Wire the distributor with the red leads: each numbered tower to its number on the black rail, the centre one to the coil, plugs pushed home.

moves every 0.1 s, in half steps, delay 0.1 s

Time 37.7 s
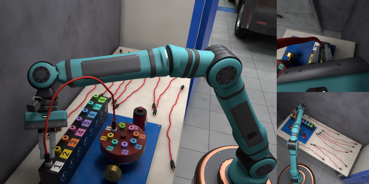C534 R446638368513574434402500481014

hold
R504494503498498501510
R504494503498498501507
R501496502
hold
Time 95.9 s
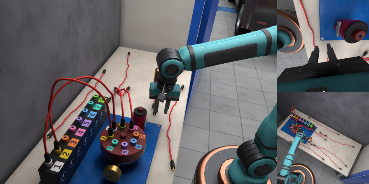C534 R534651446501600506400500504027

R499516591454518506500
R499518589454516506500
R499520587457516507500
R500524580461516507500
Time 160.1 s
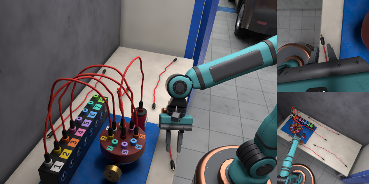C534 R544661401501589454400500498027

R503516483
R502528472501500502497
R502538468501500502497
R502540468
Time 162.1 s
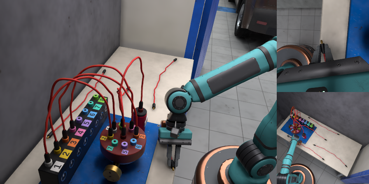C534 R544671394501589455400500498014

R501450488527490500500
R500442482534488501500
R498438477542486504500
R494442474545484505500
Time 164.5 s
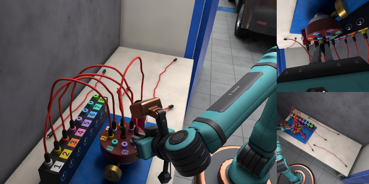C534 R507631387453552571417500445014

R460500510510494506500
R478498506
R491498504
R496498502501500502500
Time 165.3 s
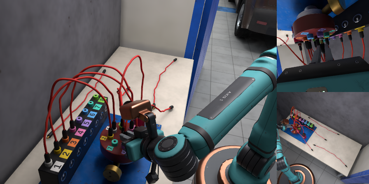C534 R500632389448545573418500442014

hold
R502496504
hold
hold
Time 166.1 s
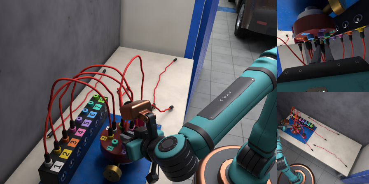C534 R500632389448545573418500442014

R501524502
R502524504497500499500
R502526504496500497500
R499528507493500495500
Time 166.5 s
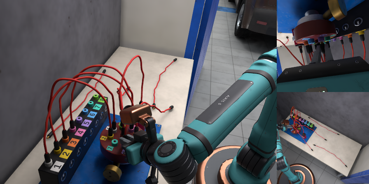C534 R500636389448545573419499442014

R499528507
R499522507495500494500
R499524507
hold
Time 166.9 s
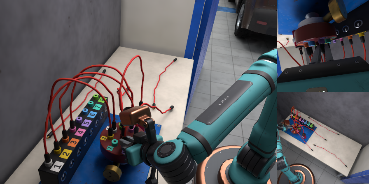C534 R500637389448546572419499442014

hold
hold
R501510506499502498500
R504498503503502501500
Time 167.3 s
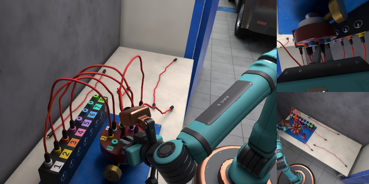C534 R500637389448546572419500442014

R504496503
hold
hold
hold
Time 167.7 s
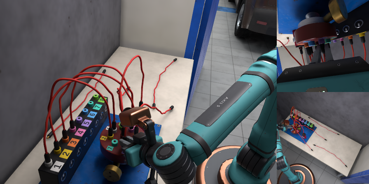C534 R500637389449545573418500442014

R504496503500500500510
R504496503500500500507
hold
R503496501
R504494498
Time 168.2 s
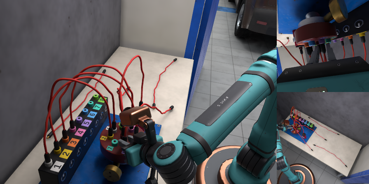C534 R500637389449545573418500442024

R514492493500502500500
R526488485497504499500
R549486486496510497500
R568486494494516496500
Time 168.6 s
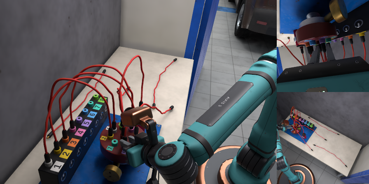C534 R501637388449545573418500443021

R588490518490522494500
R596496547486526494500
R597500573483530493500
R592504591482532491500
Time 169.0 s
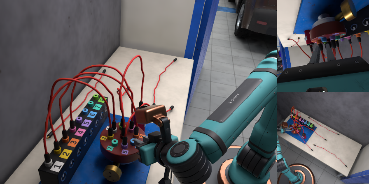C534 R514635389459550576412500452021

R587508603482532491500
R581508608481532493503
R576508612481532493500
R572508614480532494500
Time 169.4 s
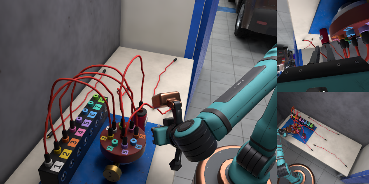C534 R528637405475560576405500468024

R569508616480532496500
R566508619480532496500
R562506621481532498500
R558506621479534499503
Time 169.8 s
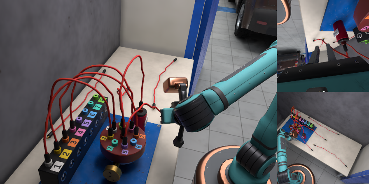C534 R540639424490569572401500486024

R553508621480536501500
R548510623480538501500
R540514625481538502500
R531520625481540502500
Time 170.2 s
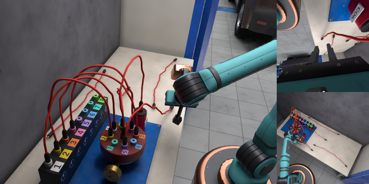C534 R549640445504577564400500507027

R520532621484540503500
R511544615488538503500
R501556599491534504500
R499564580495526503500
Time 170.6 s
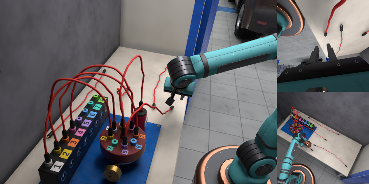C534 R553645465516583553404500529027

R497562559496518502500
R498554538500510500500
R499538521
R503522510
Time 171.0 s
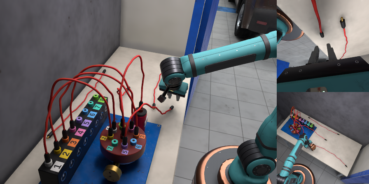C534 R552656477522585547409500541027

R502510504
hold
hold
hold
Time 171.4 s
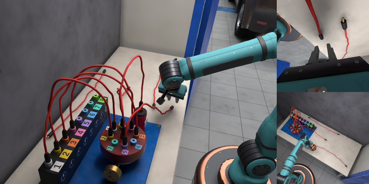C534 R553659478522585548409500542027

hold
hold
hold
R501498497
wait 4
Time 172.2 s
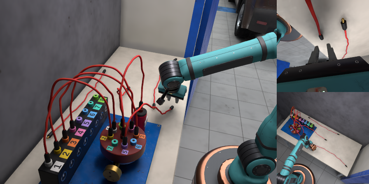C534 R552659478522585548409500542027

R501502502
R501508502
R502520499
R502532499502500499497
R502540499
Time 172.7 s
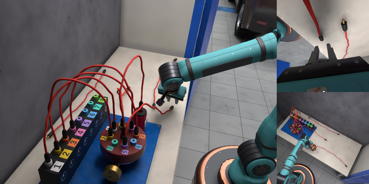C534 R552661478522585548409500542027

R502544499
R502536499
R502526499
R502516499
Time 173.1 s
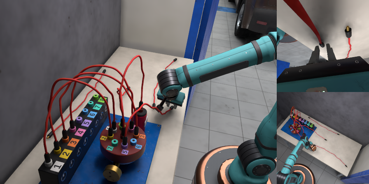C534 R552668478523584549409500542024

hold
hold
hold
R503498501500500500476
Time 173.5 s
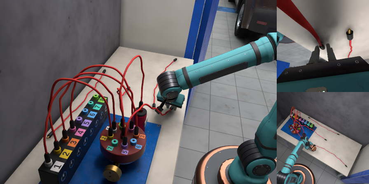C534 R552670478523584549409500542024

hold
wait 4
R500496500
R498490501
R494476501497498504500
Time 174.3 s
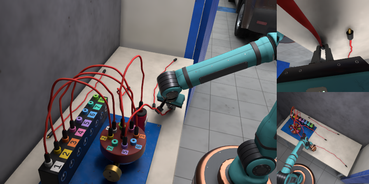C534 R552670478523584549409500542015

R485460501491496504500
R468440502486492507500
R449424505480490510500
R428412503475486512500
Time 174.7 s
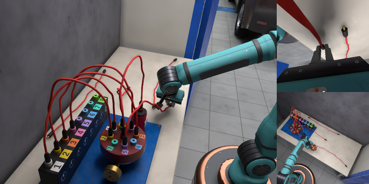C534 R550665478520587546408500540015

R415408499470486512500
R404412493466484512500
R396416488466482512500
R391422481464482513500
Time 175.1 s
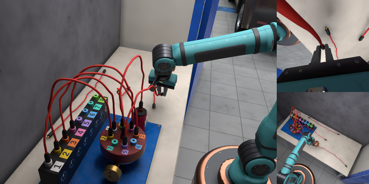C534 R537650478512594532405501533015

R389424476464482513500
R390430469463482511500
R389436462462482509500
R390442455460482508500
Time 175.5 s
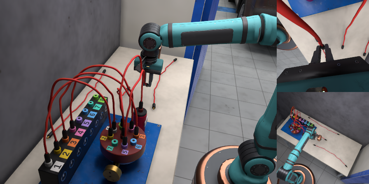C534 R518638474503599512403500522015

R390446446459480506500
R391452439459480506500
R392456432458480505500
R396464426458480505500
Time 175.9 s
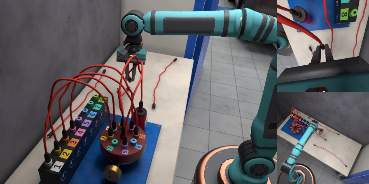C534 R499628466499599490401501511015

R398470420459480502500
R402478412459480502500
R406486405458480500500
R411496398459482498500
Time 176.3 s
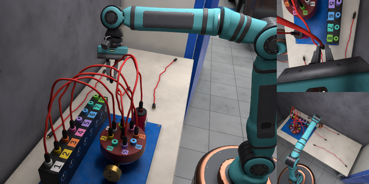C534 R481623453500594467400500499015

R417504396461482497500
R426516391462482496500
R436524391465484497500
R453534396471488496500
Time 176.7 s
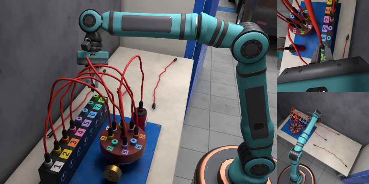C534 R466623436507585447401500488015

R467536407477490498500
R482534426483494497500
R492528446490496498500
R500518467
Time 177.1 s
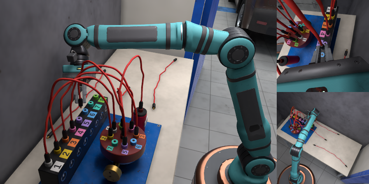C534 R459629420512576436402500481015

R502510481
hold
hold
hold
